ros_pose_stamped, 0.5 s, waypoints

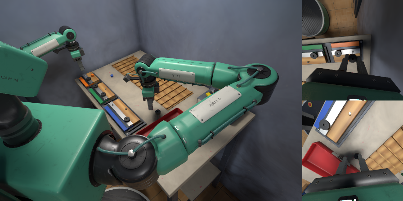R 446 -188 80, 0 0 -100, 98 18 0, 35. L 686 294 103, 0 0 -100, 82 57 0, 26. Base. Camera -114 -359 652, 70 21 -68, 21 -97 -9
right_pose: {position: {x: 0.4463, y: -0.1877, z: 0.0801}, orientation: {x: -0.642, y: -0.767, z: 0.000, w: 0.001}}
right_gripper: {position: 0.0352}
left_pose: {position: {x: 0.6860, y: 0.2938, z: 0.1032}, orientation: {x: -0.462, y: -0.887, z: 0.001, w: 0.000}}
left_gripper: {position: 0.0259}
base: {forward: 0.0000, left: 0.0000, turn_left: 0.000}

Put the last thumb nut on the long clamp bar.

right_pose: {position: {x: 0.4674, y: -0.2138, z: 0.0678}, orientation: {x: -0.343, y: -0.940, z: 0.002, w: -0.001}}
left_pose: {position: {x: 0.6861, y: 0.2937, z: 0.1031}, orientation: {x: -0.462, y: -0.887, z: 0.001, w: 0.000}}
left_gripper: {position: 0.0167}
base: {forward: 0.0001, left: -0.0001, turn_left: 0.000}
